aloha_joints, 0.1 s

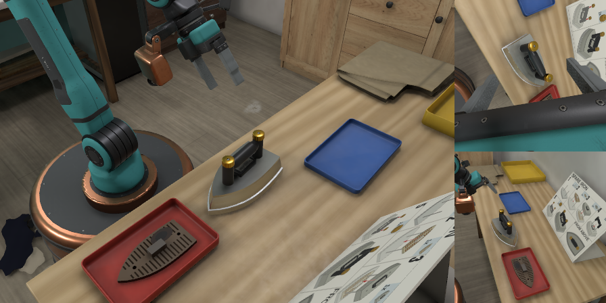R joints -13 -28 121 0 52 110, 491 101 221, 56 13 -82, 83 -16 54, 110. Camera 1006 -390 668, -53 51 -68, 70 71 -1
[-0.229, -0.484, 2.106, 0.006, 0.907, 1.913, 1.00]

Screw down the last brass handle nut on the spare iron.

done
